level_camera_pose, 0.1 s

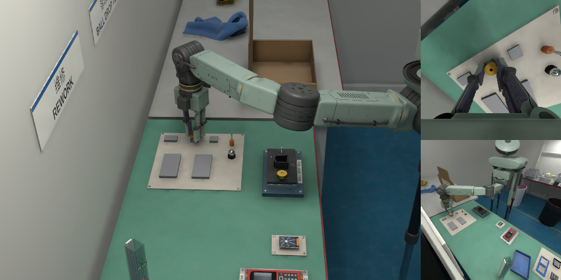R -88 1024 1471, 0 100 0, 82 0 -58, 24. Base. Camera 1059, -2 58 81, 100 4 0
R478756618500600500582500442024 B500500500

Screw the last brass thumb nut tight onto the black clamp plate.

R478752618500600500582500443019
